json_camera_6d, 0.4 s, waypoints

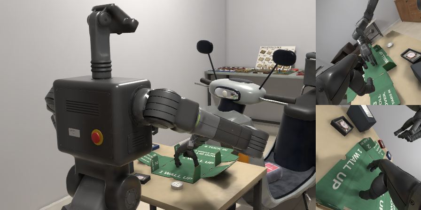R 131 267 1543, 16 91 38, -82 -9 57, 74, tips 16 4 124, 25 93 125, 6 92 125, -10 40 66, -21 40 59. L -33 144 1619, 26 96 7, -78 17 61, 17, tips 17 -25 106, 17 -70 108, 6 -43 74, -10 -40 66, -22 -39 60. Base. Camera 1407, -4 -97 -22
{"right": {"position": [0.131, 0.267, 1.543], "rotation": [-0.555, 0.398, -0.730, -0.817, -0.094, 0.570], "gripper": 0.074, "thumb": [0.016, 0.004, 0.124], "index": [0.025, 0.093, 0.125], "middle": [0.006, 0.092, 0.125], "ring": [-0.010, 0.040, 0.066], "little": [-0.021, 0.040, 0.059]}, "left": {"position": [-0.033, 0.144, 1.619], "rotation": [-0.574, 0.208, -0.792, -0.778, 0.166, 0.606], "gripper": 0.017, "thumb": [0.017, -0.025, 0.106], "index": [0.017, -0.070, 0.108], "middle": [0.006, -0.043, 0.074], "ring": [-0.010, -0.040, 0.066], "little": [-0.022, -0.039, 0.060]}, "base": [0.000, 0.000, 0.000]}

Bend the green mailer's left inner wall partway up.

{"right": {"position": [0.131, 0.266, 1.542], "rotation": [-0.553, 0.400, -0.731, -0.817, -0.089, 0.570], "gripper": 0.075, "thumb": [0.015, 0.002, 0.124], "index": [0.024, 0.092, 0.126], "middle": [0.006, 0.092, 0.125], "ring": [-0.010, 0.040, 0.065], "little": [-0.021, 0.040, 0.059]}, "left": {"position": [-0.035, 0.142, 1.619], "rotation": [-0.576, 0.203, -0.792, -0.778, 0.163, 0.607], "gripper": 0.016, "thumb": [0.017, -0.025, 0.106], "index": [0.017, -0.069, 0.108], "middle": [0.006, -0.043, 0.074], "ring": [-0.010, -0.040, 0.065], "little": [-0.021, -0.039, 0.060]}, "base": [0.000, 0.000, 0.000]}
